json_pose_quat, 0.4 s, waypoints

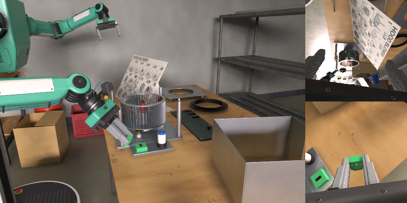R 499 -579 121, 61 -32 -72, -52 -85 -7, 23. L 574 335 384, 14 -59 -79, 99 1 16, 110. Base. Camera 405 -1223 439, 26 92 -30, 96 -28 -3
{"right": {"position": [0.499, -0.579, 0.121], "rotation": [0.071, 0.889, -0.265, 0.366], "gripper": 0.023}, "left": {"position": [0.574, 0.335, 0.384], "rotation": [0.276, 0.684, 0.655, -0.163], "gripper": 0.110}, "base": [0.000, 0.000, 0.000]}

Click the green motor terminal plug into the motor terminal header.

{"right": {"position": [0.517, -0.508, 0.101], "rotation": [0.023, 0.848, -0.085, 0.522], "gripper": 0.000}, "left": {"position": [0.574, 0.336, 0.384]}}
